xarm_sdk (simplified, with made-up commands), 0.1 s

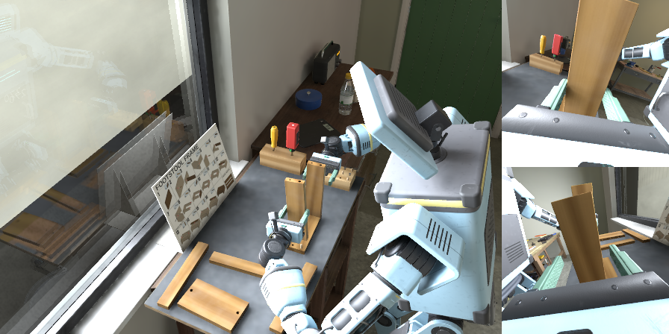R 413 -150 1016, -4 100 0, 100 4 0, 86. L 412 60 1036, 2 -100 -5, -99 -3 10, 64. Base. Camera 37 1062 2078, 37 -69 -62, -89 -45 -4
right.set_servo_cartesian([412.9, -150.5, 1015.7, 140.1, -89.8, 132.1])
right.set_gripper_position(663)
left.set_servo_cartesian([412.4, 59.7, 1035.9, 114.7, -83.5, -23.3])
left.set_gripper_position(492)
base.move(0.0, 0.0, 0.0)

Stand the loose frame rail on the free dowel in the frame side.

right.set_servo_cartesian([412.8, -150.5, 1014.8, 162.6, -89.8, 109.7])
left.set_servo_cartesian([403.7, 63.2, 1019.3, 0.9, -89.6, 90.0])
left.set_gripper_position(415)
base.move(0.0, 0.1, 0.0)
